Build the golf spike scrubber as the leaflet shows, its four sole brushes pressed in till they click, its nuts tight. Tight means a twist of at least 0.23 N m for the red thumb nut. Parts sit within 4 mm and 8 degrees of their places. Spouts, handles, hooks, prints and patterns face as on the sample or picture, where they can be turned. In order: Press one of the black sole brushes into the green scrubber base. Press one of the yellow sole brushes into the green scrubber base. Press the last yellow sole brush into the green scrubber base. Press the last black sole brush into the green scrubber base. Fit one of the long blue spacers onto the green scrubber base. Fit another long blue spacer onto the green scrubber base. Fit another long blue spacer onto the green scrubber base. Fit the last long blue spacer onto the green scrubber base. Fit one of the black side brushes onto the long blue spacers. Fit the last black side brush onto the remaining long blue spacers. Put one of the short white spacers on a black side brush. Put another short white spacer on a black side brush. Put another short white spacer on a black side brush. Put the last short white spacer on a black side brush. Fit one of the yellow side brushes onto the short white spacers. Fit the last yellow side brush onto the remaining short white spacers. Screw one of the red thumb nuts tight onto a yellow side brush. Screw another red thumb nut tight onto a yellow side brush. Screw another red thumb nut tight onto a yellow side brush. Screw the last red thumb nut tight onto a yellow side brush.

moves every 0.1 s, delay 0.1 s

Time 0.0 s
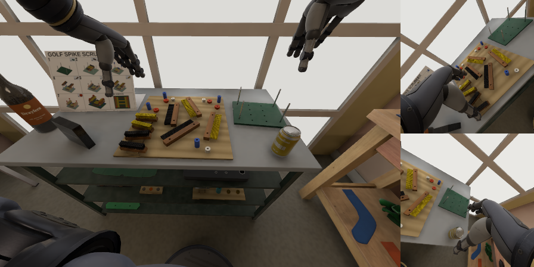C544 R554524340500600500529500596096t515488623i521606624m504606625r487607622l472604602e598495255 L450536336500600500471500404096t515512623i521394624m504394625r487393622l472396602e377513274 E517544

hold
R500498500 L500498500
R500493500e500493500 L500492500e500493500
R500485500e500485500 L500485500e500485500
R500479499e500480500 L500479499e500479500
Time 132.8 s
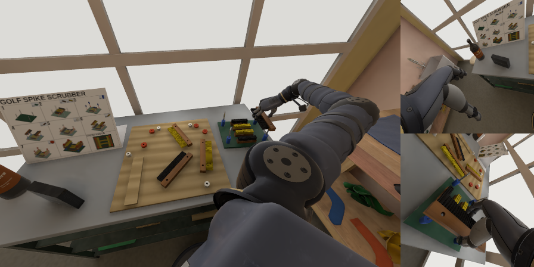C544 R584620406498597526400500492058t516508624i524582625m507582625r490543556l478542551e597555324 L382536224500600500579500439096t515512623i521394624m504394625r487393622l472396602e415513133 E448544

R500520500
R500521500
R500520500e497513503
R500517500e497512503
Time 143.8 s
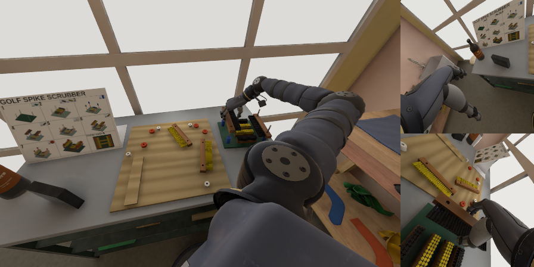C544 R540618403499599514400500492058t515509624i524582625m507582625r490543556l478542551e592554330 L382536224500600500579500439096t515512623i521394624m504394625r487393622l472396602e415513133 E448544

R500518500
R500520500i500490499m499492499
R500521500
R499520500
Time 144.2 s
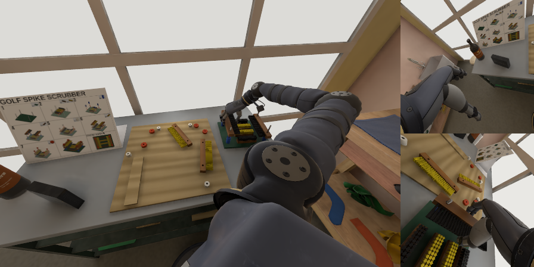C544 R540626402499599513400500492058t515509624i524582625m506582625r490543556l478542551e591555331 L382536224500600500579500439096t515512623i521394624m504394625r487393622l472396602e415513133 E448544

R500517499
R500514499
R500508500
hold
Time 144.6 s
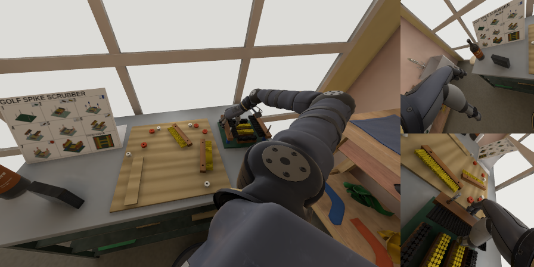C544 R540633402499599513400500492058t515509624i524582625m506582625r490543556l478542551e590555333 L382536224500600500579500439096t515512623i521394624m504394625r487393622l472396602e415513133 E448544

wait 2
R500500500t501514499i500493499m500494499
Rt500505500i500498500m500498500
R500499500t500499500i500501500m500501500
R500497500t500498500i500502500m500502500
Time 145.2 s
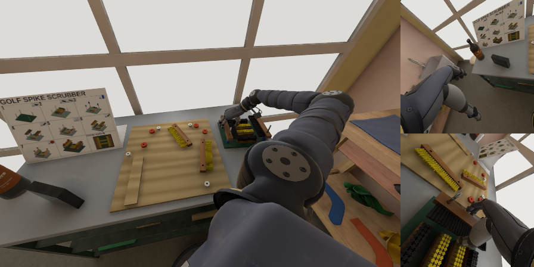C544 R540634403499599514400500492060t515508624i524583625m506583625r490543556l478542551e589556334 L382536224500600500579500439096t515512623i521394624m504394625r487393622l472396602e415513133 E448544

R500491500t500497500i500503500m500503500
R500485500t500496500i500504500m500504500
R500483499t500496500i500506500m500506500r500498504l500500503
R500484499t500498500r500499504l500499503
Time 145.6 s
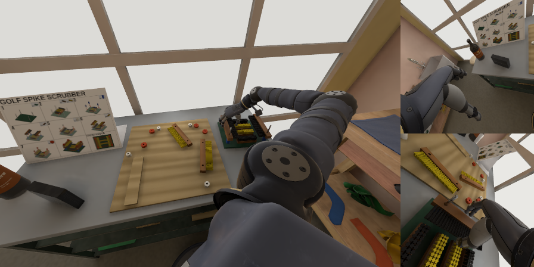C544 R540629403499599514400500492068t515504624i524587625m506587625r490543556l478542551e590555333 L382536224500600500579500439096t515512623i521394624m504394625r487393622l472396602e415513133 E448544

R500490500r500498507l501498506
Rl500499503
Rt500501500r500500503l500500503
Rr500500502l500500502
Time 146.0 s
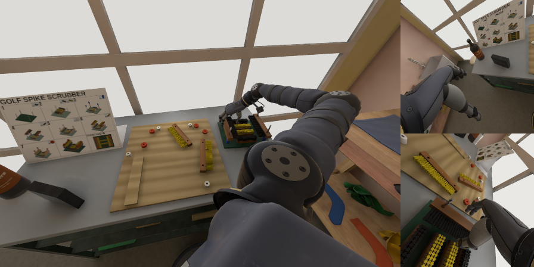C544 R540626403499599514400500492073t515502624i524590625m506590625r490540563l478540557e591555332 L382536224500600500579500439096t515512623i521394624m504394625r487393622l472396602e415513133 E448544

R499498499t500504500i499494500m500496500r500500503l501499503
R494491497t500512500i499487500m500488500
R486486495t500512500i500487500m500488500
R470490491499500500500t500511500i500488500m500488500
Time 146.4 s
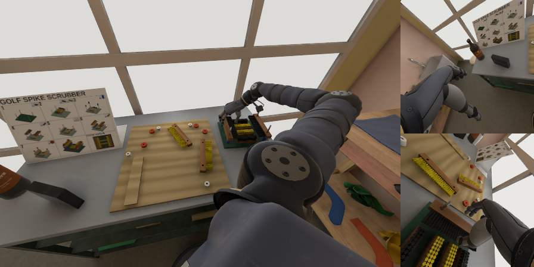C544 R538623402499599514400500492056t515510624i523581625m506583625r490540566l479539560e591554331 L382536224500600500579500439096t515512623i521394624m504394625r487393622l472396602e415513133 E448544

R456498487t500510500i500495500m500489500
R450503485499500500500t500509500i500496500m500495500
R449505485498500500500t500503500i500496500m500496500
R449505485t500503500
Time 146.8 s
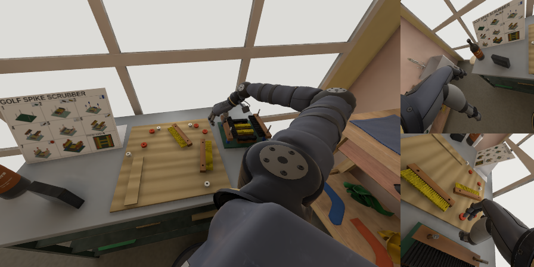C544 R519623396499599512400500492035t515522624i524572625m506571625r490540566l479539560e589554334 L382536224500600500579500439096t515512623i521394624m504394625r487393622l472396602e415513133 E448544

R450505484499500500500t500503499i500499500m500497499r500500499l500500499
R450504484499500500500t500502500i500499500m500499500r500500499l500500499
R450504484498499500500t501505499i500497499m500497499
R450505485t500499500i500501500m500501500l500500501
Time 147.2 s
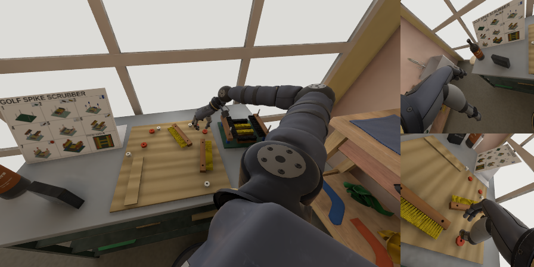C544 R497625389499600509400500492029t515525624i524570625m506569625r490540566l479539559e582554341 L382536224500600500579500439096t515512623i521394624m504394625r487393622l472396602e415513133 E448544

R450505485499500500500i500501500r500500501
R450505484499500500500i500501501
R450504484499500500500
R450504485499500500500e465502519
